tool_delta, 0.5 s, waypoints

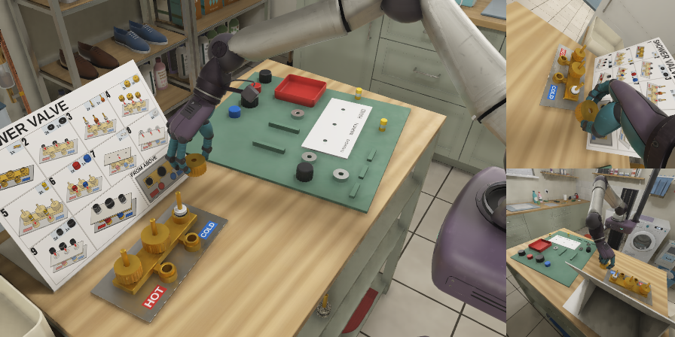R -126 596 736, 0 100 0, -74 1 -67, 39, tips 14 20 124, 23 73 125, 5 74 125, -10 43 56, -22 42 51. Base. Camera 1577, 0 64 77, 100 0 0

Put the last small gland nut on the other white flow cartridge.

R536572485500500432485t502535488i498481495m500481494r500499500l501500500 B500500500
